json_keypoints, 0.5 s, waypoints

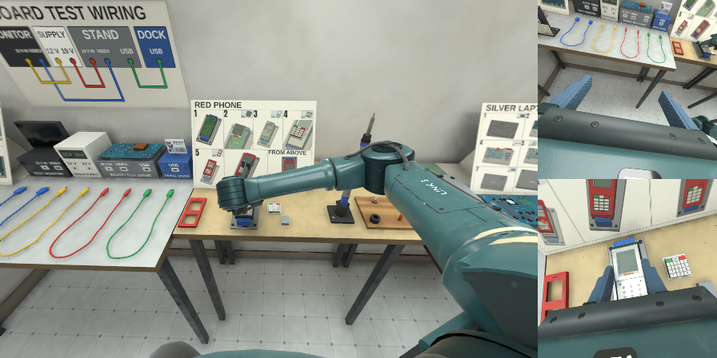R 570 -145 50, 65 -29 -70, -41 -91 0, 45. L 298 494 212, 79 -35 -50, -43 -90 -4, 110. Base. Head -22 38. Camera 109 -33 485, 73 -30 -61, -38 -93 0
{"right": {"points": [491.7, -110.8, 134.7, 582.7, -115.7, 50.2, 556.4, -174.7, 50.0]}, "left": {"points": [203.2, 536.9, 271.8, 270.4, 435.7, 209.5, 326.3, 552.9, 215.1]}, "base": [0.0, 0.0, 0.000], "head": [-0.388, 0.660]}

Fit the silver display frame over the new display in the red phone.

{"right": {"points": [492.4, -111.1, 134.5, 585.8, -108.8, 49.3, 553.5, -181.5, 49.1]}, "left": {"points": [203.6, 536.7, 272.1, 270.7, 435.6, 209.8, 326.7, 552.8, 215.5]}, "base": [-0.2, -0.1, 0.000]}
